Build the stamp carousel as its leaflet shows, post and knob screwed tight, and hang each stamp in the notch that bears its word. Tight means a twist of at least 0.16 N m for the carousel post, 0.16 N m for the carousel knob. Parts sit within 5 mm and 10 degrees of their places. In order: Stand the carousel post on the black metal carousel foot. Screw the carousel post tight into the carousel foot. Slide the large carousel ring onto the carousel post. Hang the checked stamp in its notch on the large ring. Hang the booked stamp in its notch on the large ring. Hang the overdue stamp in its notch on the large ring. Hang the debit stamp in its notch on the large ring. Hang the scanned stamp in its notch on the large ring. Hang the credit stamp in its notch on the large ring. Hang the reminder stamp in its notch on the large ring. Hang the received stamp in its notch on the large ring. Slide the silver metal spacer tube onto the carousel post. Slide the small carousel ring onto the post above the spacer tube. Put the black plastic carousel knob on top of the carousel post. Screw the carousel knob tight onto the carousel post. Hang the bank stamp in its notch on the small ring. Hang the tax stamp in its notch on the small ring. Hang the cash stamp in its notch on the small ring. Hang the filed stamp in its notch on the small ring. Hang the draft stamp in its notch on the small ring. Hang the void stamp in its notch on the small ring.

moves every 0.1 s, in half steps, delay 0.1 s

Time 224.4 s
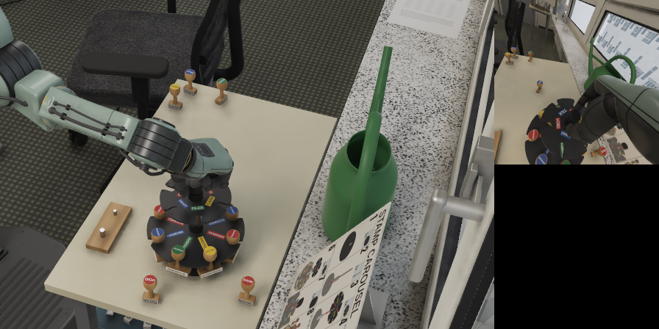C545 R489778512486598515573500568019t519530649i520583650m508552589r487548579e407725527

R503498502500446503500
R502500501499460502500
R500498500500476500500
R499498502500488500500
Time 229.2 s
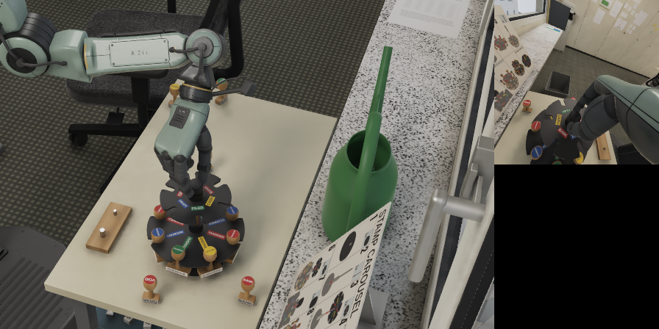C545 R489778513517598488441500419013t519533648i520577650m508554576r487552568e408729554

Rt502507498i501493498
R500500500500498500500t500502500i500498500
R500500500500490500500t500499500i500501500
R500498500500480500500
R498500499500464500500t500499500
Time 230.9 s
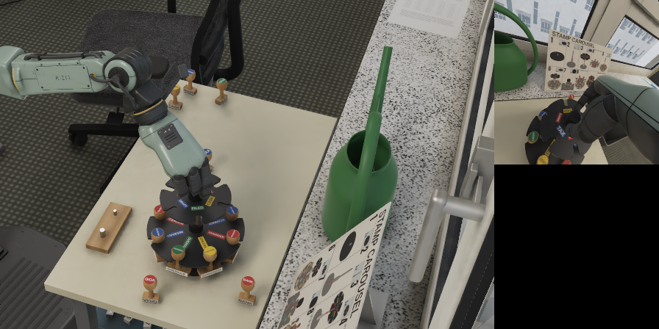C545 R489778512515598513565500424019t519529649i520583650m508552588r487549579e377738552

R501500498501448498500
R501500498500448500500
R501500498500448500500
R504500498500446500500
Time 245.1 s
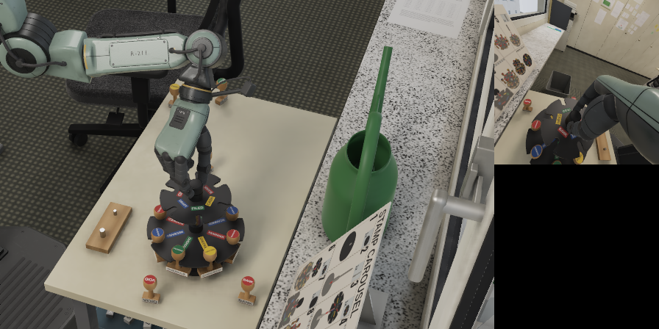C545 R489779513517598488441500419012t519534649i520577651m508554576r487552568e408729554

Rt502507498i501493498
Rt500502499i500498499
R500500500500492500500t499500500i500501500
R500498500500480500500t500499500
R498498499500466500500i500501500
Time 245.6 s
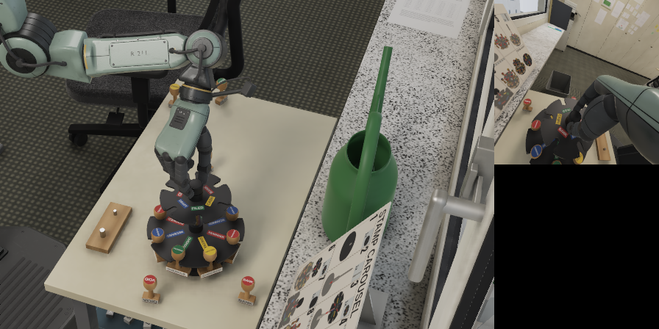C545 R489779513517598489446500416014t518533649i520579651m508554576r487552568e406730554

R497500498500452500500t500499500
R497500498500444500500t500497500i500503500
R498500499498442499500t500495500i499505500m500498503r500498503
R500500497500442497500t500497500i499503500m500498508r500497507
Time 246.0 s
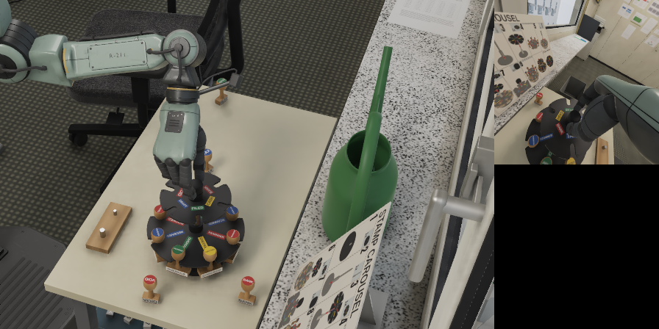C545 R489778513519598496480500402018t519530649i520581651m508554576r487552568e393735554

R500502497501442498500t501500500m500498509r500497508
R500500497501442498500m500500507r500499507
R500500497500442497500m500501505r500500505
R500500497500444497500m500500503r500500503
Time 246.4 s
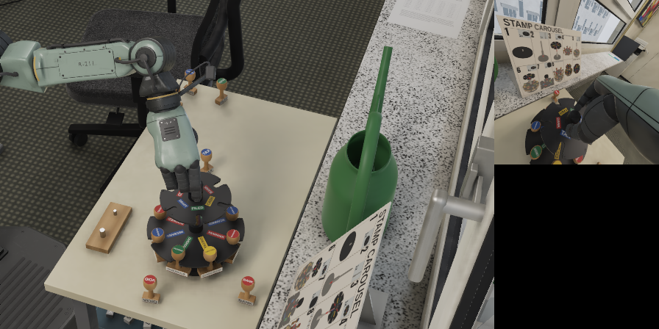C545 R489778512519598506525501403019t519529649i520583651m508552585r487549577e382738553

R501500498500444497500m499500503
R501500498501446498500
R501500498500448500500r500500501
R501500498500450500500m500501501
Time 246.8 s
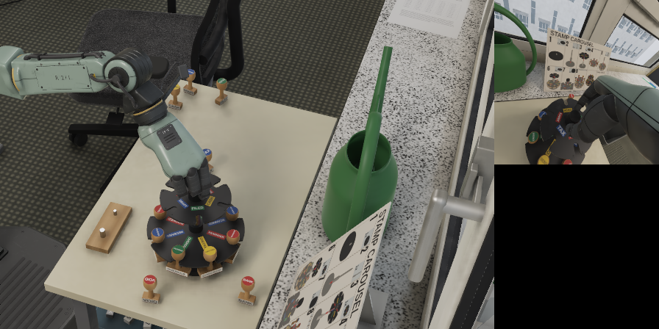C545 R489778512515598513563501422019t519529649i520583651m508552589r487549579e377738552

R501500498501452498500
R501500498501450498500
R501500498501448498500
R502500497501448498500
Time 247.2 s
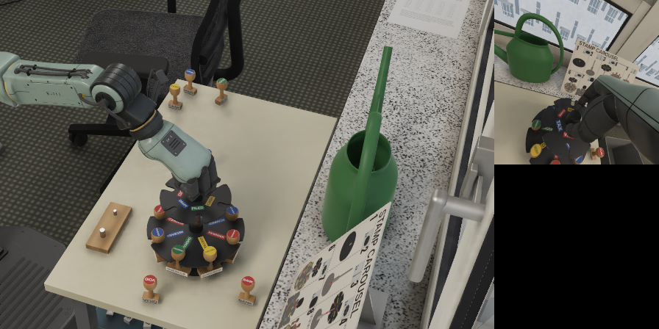C545 R489778512509598518588500452019t519529649i520583651m508552589r487549580e379738549

R504500498500446500500
R503500500500444500500
R503500500500442500500
R503500500502442501500
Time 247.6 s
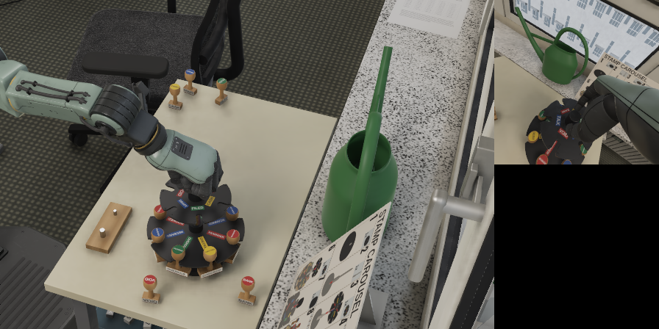C545 R489779512502598520600500493019t519529649i520583651m508552589r487549580e387736542

R503498500502442501500
R503498500502442501500
R503500500502442501500
R502500501500442500500
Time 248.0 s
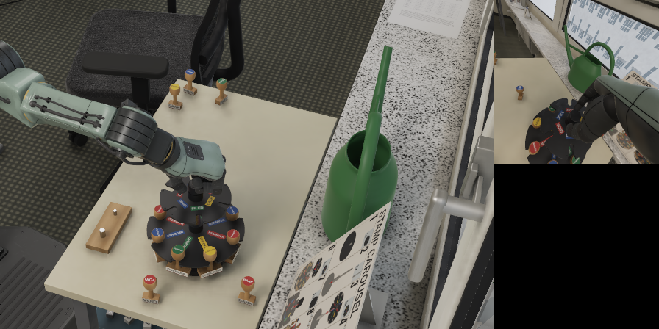C545 R489779512492598519593500538019t519529649i520583651m508552589r487549580e399730533

R502500501499444502500
R502500501500446503500
R502498501502448501500
R502498501500460500500
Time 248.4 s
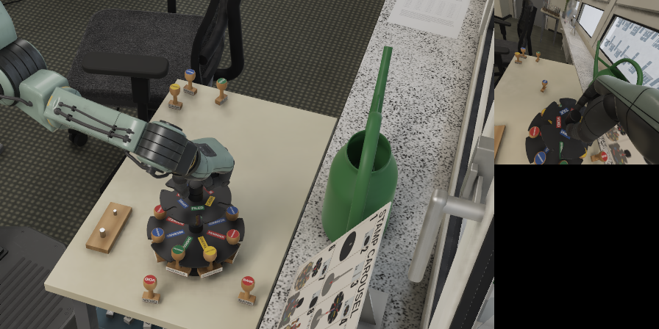C545 R489779512485598514568500573019t519529649i520583651m508552589r487549580e411722525

R502498501499476502500
R500500500499488502500
R499500502500496500500
hold
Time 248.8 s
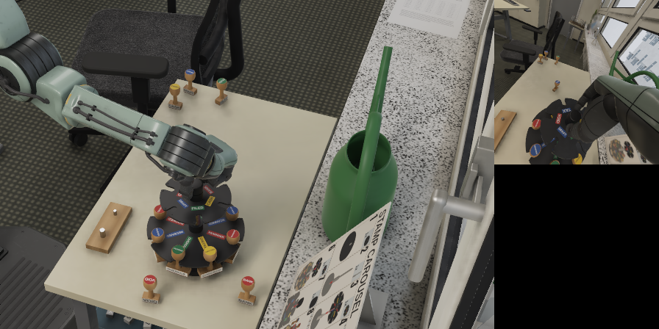C545 R489779512482598511554501584019t519529649i520583651m508552589r487549580e415719524

hold
Rt500502500i501496500
R501500498t500505500i501493500
Rt500505500i501493500
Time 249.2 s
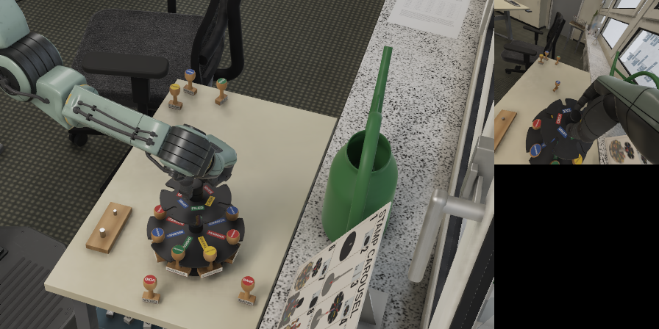C545 R490779512483598511555500584016t520531649i521580651m508553589r487549580e415719524

Rt500505500i501493500
R500498500500502500500t500501500i500496499
R500498500500504500500t500508498i501489497m500500498r500500498
R498500499500510500500t501516495i502482494m500500496r500500496
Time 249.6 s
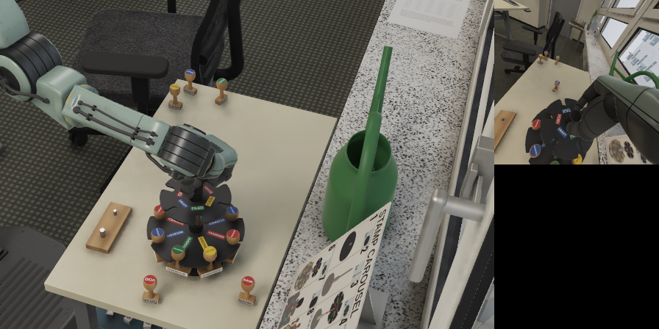C545 R490778512483598511556500583013t519533649i521577651m508553589r487549579e415719524

R498500499500520500500t502521494i503478493
R500498497501534498500m500500496r500500496
R498498496501548498500m500500496r500500497
R497498498500556500500m500500496r500500497
